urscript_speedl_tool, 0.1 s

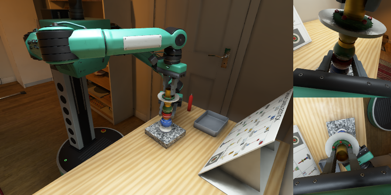R 100 307 632, 0 100 0, -70 0 71, 28. L 98 422 629, -26 30 -92, -96 0 27, 45. Base. Camera 541, 1 48 88, 100 -2 0

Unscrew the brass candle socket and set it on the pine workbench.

speedl(in_tool([0.005, -0.002, 0.000, 0.01, 0.00, -2.12]), a=5) # right
rq_move(255) # right
speedl(in_tool([0.000, 0.000, 0.000, 0.00, 0.00, 0.00]), a=5) # left
rq_move(174) # left
set_base([0.000, 0.000, 0.00])
